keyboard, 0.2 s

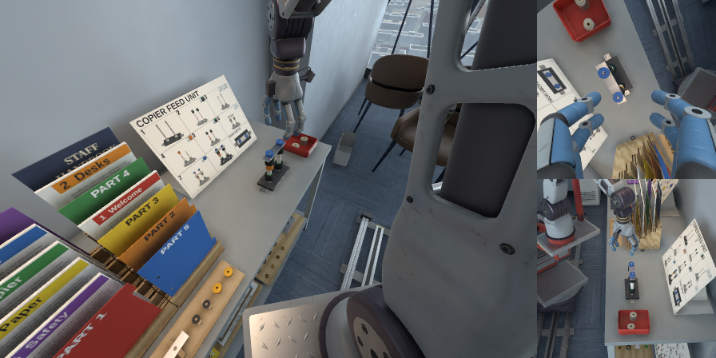R 39 320 506, -1 100 2, 56 2 -83, 69, tips 18 -43 147, 18 43 147, -18 43 147, -18 -43 147. Head -9 47. Camera 574, 0 73 68, 100 0 0

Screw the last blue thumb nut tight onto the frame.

> d2 r5 s7
